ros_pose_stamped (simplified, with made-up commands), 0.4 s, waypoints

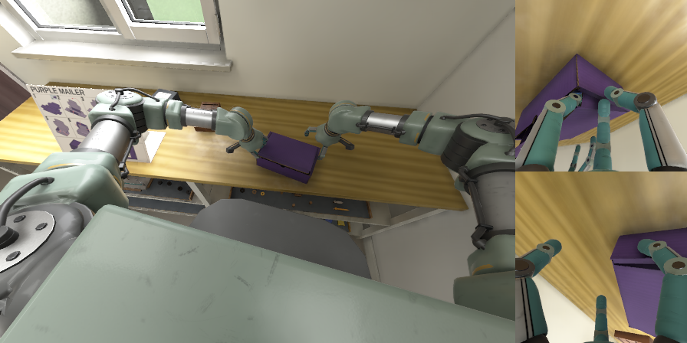R 630 -118 87, 37 3 -93, -55 81 -19, 116, tips 0 -67 147, 56 30 147, -58 34 147. L 538 132 83, 39 -18 -90, 39 92 -2, 18, tips 0 14 147, 6 -23 146, -13 -2 146. Base. Head 15 59. Camera 92 18 664, 49 13 -86, 26 -97 0
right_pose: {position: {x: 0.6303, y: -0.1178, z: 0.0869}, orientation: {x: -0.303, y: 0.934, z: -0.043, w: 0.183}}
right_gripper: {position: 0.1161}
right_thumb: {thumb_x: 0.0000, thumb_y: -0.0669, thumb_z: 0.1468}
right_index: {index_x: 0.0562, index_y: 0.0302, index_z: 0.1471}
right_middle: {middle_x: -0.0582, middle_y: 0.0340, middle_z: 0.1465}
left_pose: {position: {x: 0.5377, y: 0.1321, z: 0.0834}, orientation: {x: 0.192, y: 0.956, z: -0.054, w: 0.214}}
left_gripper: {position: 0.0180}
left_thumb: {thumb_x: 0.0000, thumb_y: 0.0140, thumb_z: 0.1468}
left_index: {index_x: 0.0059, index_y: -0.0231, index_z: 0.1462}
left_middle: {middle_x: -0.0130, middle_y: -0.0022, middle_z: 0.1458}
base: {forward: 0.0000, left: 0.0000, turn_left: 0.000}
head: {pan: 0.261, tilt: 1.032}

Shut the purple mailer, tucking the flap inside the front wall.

right_pose: {position: {x: 0.6711, y: -0.1020, z: 0.0875}, orientation: {x: -0.300, y: 0.935, z: -0.042, w: 0.186}}
right_gripper: {position: 0.1013}
right_thumb: {thumb_x: 0.0000, thumb_y: -0.0670, thumb_z: 0.1468}
right_index: {index_x: 0.0462, index_y: 0.0322, index_z: 0.1481}
right_middle: {middle_x: -0.0579, middle_y: 0.0337, middle_z: 0.1466}
left_pose: {position: {x: 0.5087, y: 0.1248, z: 0.0810}, orientation: {x: 0.079, y: 0.974, z: -0.027, w: 0.210}}
left_gripper: {position: 0.0482}
left_index: {index_x: 0.0148, index_y: 0.0178, index_z: 0.1372}
left_middle: {middle_x: -0.0342, middle_y: -0.0542, middle_z: 0.1479}
base: {forward: -0.0002, left: 0.0000, turn_left: 0.000}
head: {pan: 0.259, tilt: 1.032}
